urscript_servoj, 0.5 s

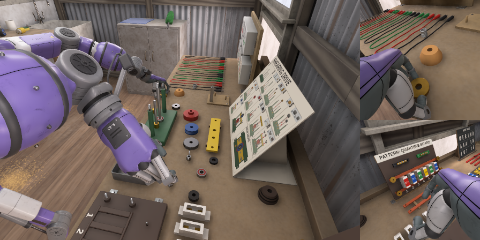R joints 141 36 -106 108 -121 95 -26, 603 -156 239, 54 18 -82, 31 -95 0, 25, tips 16 19 106, 16 74 108, 6 44 74, -10 40 66. L joints 112 71 -113 68 74 -25 67, 579 553 -3, 25 -24 -94, -69 -72 0, 21, tips 16 -21 107, 17 -71 108, 6 -44 68, -10 -41 60. Torso joints 404. Base. Camera 606 -421 529, 5 82 -58, 100 -6 0
servoj([2.4558, 0.6223, -1.8509, 1.8851, -2.1095, 1.6547, -0.4617]) # right
rq_move(189) # right
set_thumb([0.016, 0.019, 0.106]) # right
set_index([0.016, 0.074, 0.108]) # right
set_middle([0.006, 0.044, 0.074]) # right
set_ring([-0.010, 0.040, 0.066]) # right
servoj([1.9584, 1.2446, -1.9684, 1.1805, 1.2928, -0.4379, 1.1744]) # left
rq_move(198) # left
set_thumb([0.016, -0.021, 0.107]) # left
set_index([0.017, -0.071, 0.108]) # left
set_middle([0.006, -0.044, 0.068]) # left
set_ring([-0.010, -0.041, 0.060]) # left
set_torso([0.404])
set_base([0.000, 0.000, 0.0000])

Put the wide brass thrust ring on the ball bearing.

set_index([0.017, 0.073, 0.108]) # right
servoj([2.0316, 1.2926, -1.9228, 1.2376, 1.3093, -0.5418, 1.1081]) # left
rq_move(210) # left
set_thumb([0.016, -0.023, 0.106]) # left
set_index([0.017, -0.068, 0.106]) # left
set_ring([-0.010, -0.041, 0.061]) # left
